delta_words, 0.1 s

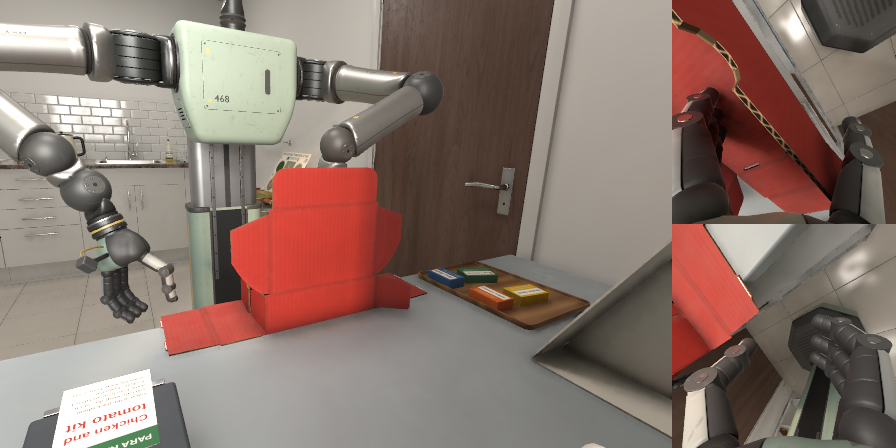R -343 311 638, 43 90 -1, -90 43 1, 59, tips 0 -40 145, 23 38 147, 0 37 146, -23 37 147. L -15 317 752, -1 99 -10, 16 10 98, 126, tips 0 75 145, 23 -74 146, 0 -74 146, -23 -74 146. Base. Camera 1146, 1 22 97, 100 -3 0

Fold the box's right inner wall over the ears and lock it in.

R left 8 down 24 away 2 tipnear 1 cw 5 tipright 13 close 1t500500500i500500500m500500500r500500500 L right 1 down 17 away 7 tipaway 6 cw 1 tipright 1 close 10t500500500i500520506m500516505r500499499 B500500500
